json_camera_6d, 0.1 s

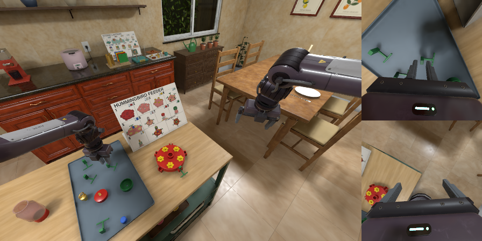R 305 11 586, 9 53 84, 95 22 -24, 110. L -388 213 705, 0 75 66, 100 2 -3, 22. Base. Camera 681, 0 -75 -66
{"right": {"position": [0.305, 0.011, 0.586], "rotation": [0.307, -0.820, 0.484, 0.948, 0.216, -0.235], "gripper": 0.110}, "left": {"position": [-0.388, 0.213, 0.705], "rotation": [0.035, -0.663, 0.748, 0.999, 0.023, -0.026], "gripper": 0.022}, "base": [0.000, 0.000, 0.000]}

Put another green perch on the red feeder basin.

{"right": {"position": [0.305, 0.011, 0.586], "rotation": [0.307, -0.820, 0.484, 0.948, 0.216, -0.235], "gripper": 0.110}, "left": {"position": [-0.388, 0.222, 0.712], "rotation": [0.030, -0.665, 0.746, 1.000, 0.024, -0.020], "gripper": 0.007}, "base": [0.000, 0.000, 0.000]}
